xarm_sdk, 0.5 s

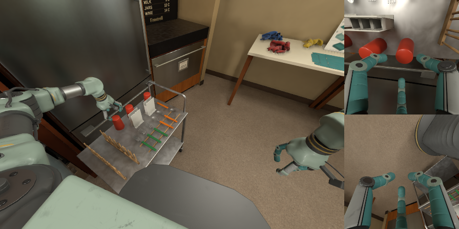R 402 -289 440, 0 0 -100, 0 100 0, 34, tips 0 -25 146, 22 12 146, -21 12 147. L 494 569 312, 16 5 -99, -94 -29 -17, 73, tips 0 45 147, 38 -22 146, -39 -22 146. Base. Head 20 48. Camera 99 28 915, 63 23 -74, 34 -94 0
right.set_servo_cartesian([402.0, -288.9, 440.5, 179.9, 0.1, -179.7])
right.set_gripper_position(202)
right.move_thumb(0.0, -25.2, 146.4)
right.move_index(21.6, 12.4, 146.4)
right.move_middle(-21.3, 12.1, 146.9)
left.set_servo_cartesian([493.8, 569.3, 312.4, -170.2, -0.3, -73.0])
left.set_gripper_position(438)
left.move_thumb(0.0, 44.9, 146.6)
left.move_index(38.4, -22.0, 146.2)
left.move_middle(-38.6, -22.2, 146.3)
base.move(0.0, 0.0, 0.0)
head.move(20.0, 47.9)

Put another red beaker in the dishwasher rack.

right.set_servo_cartesian([401.9, -288.8, 440.5, 179.8, 0.1, -179.7])
right.set_gripper_position(204)
right.move_index(21.7, 12.7, 147.0)
right.move_middle(-21.7, 12.2, 147.0)
left.set_servo_cartesian([493.5, 568.7, 283.6, -170.2, -0.3, -73.0])
left.set_gripper_position(404)
left.move_thumb(0.0, 41.4, 146.6)
left.move_index(34.9, -20.0, 146.2)
left.move_middle(-35.1, -20.2, 146.3)
base.move(0.1, -0.1, 0.0)
